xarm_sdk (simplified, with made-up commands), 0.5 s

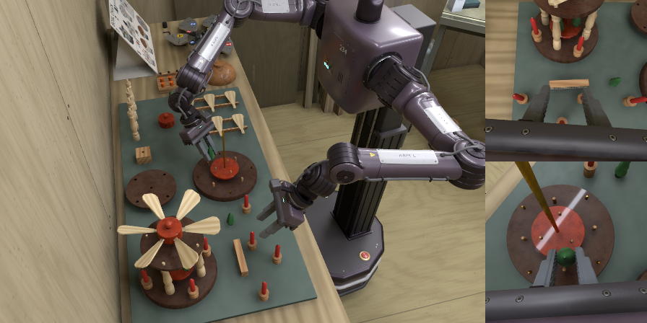R 557 -3 106, -28 41 -87, 83 56 0, 24. L 529 380 196, 59 -16 -79, -26 -97 0, 44. Base. Camera 810 978 1127, -24 -65 -72, -94 35 0
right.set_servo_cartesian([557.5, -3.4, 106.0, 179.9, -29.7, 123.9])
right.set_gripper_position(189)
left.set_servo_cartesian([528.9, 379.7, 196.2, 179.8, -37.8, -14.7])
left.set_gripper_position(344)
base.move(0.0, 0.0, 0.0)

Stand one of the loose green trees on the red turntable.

right.set_servo_cartesian([550.0, 24.5, 96.2, 179.9, -29.9, 134.3])
right.set_gripper_position(122)
left.set_servo_cartesian([528.7, 379.5, 196.3, 179.8, -37.8, -14.8])
base.move(-0.2, 0.0, 0.0)
